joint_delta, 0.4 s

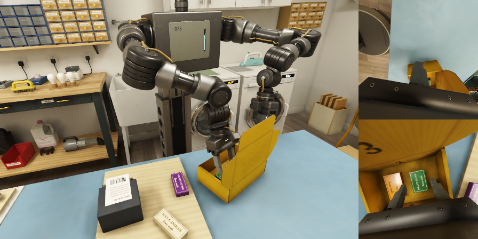R joints 81 14 -109 91 -61 -24 -28, 553 -95 836, 28 6 -96, 21 -98 0, 61. L joints 80 30 -97 112 -70 -18 70, 478 141 892, 13 -19 -97, 98 -13 15, 0. Torso joints 783. Base. Camera 963 -462 1304, -81 37 -45, 44 90 -5

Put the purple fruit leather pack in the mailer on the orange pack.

R545602510630435495633500 L502499501501498501503500 T499 B500500500
